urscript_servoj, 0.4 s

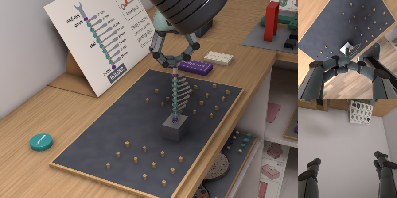R joints 103 138 133 -56 105 129, 102 -430 1647, 79 -46 -39, 52 85 5, 126, tips 0 -75 146, 12 74 147, -12 74 147. L joints -24 56 121 50 -85 108, 316 391 1029, 0 0 -100, -13 -99 0, 0, tips 0 8 129, 12 -3 130, -12 -5 131. Torso joints 938. Base. Camera -568 797 1537, 80 -30 -53, -38 -92 -5
servoj([1.7932, 2.4136, 2.3253, -0.9861, 1.8401, 2.2532]) # right
rq_move(0) # right
set_thumb([0.000, -0.075, 0.146]) # right
set_index([0.012, 0.074, 0.147]) # right
set_middle([-0.012, 0.074, 0.147]) # right
servoj([-0.4169, 0.9748, 2.1064, 0.8649, -1.4873, 1.8782]) # left
rq_move(255) # left
set_thumb([0.000, 0.008, 0.129]) # left
set_index([0.012, -0.003, 0.130]) # left
set_middle([-0.012, -0.005, 0.131]) # left
set_torso([0.938])
set_base([0.000, 0.000, 0.0000])

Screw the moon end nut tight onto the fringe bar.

servoj([1.7937, 2.4123, 2.3250, -0.9865, 1.8413, 2.2539]) # right
servoj([-0.4110, 0.9528, 2.1161, 0.8462, -1.5079, 1.2744]) # left
set_thumb([0.000, 0.007, 0.128]) # left
set_index([0.012, -0.002, 0.130]) # left
set_middle([-0.012, -0.002, 0.130]) # left
